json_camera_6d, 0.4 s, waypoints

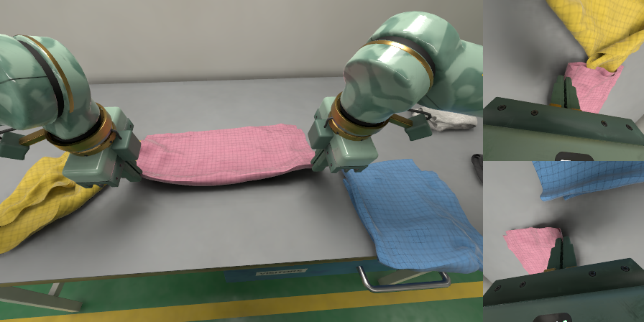R 150 5 384, -3 49 87, 5 87 -48, 2. L -203 24 371, -2 47 88, -6 -88 47, 2. Base. Head 0 48. Camera 488, 0 -67 -74
{"right": {"position": [0.150, 0.005, 0.384], "rotation": [0.998, -0.030, 0.054, 0.053, 0.874, -0.484], "gripper": 0.002}, "left": {"position": [-0.203, 0.024, 0.371], "rotation": [-0.998, 0.041, -0.042, -0.056, -0.879, 0.473], "gripper": 0.002}, "base": [0.000, 0.000, 0.000], "head": [0.001, 0.838]}

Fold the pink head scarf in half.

{"right": {"position": [0.153, 0.032, 0.387], "rotation": [0.998, -0.033, 0.047, 0.053, 0.862, -0.504], "gripper": 0.000}, "left": {"position": [-0.201, 0.050, 0.373], "rotation": [-0.998, 0.046, -0.036, -0.058, -0.870, 0.490], "gripper": 0.000}, "base": [0.000, 0.000, -0.001], "head": [0.002, 0.837]}
